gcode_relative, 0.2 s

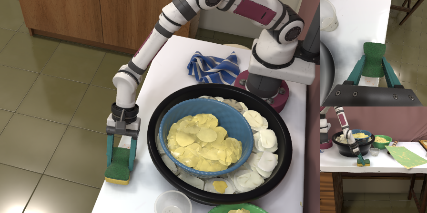R 374 -340 22, 44 4 -90, 9 -100 0, 47. Camera 912 -128 944, -63 -13 -76, -25 97 4

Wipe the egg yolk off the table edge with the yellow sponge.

G91 G1 X-0.3 Y1.4 Z-0.1 A-0.2 B1.9 C0.0 S45.0
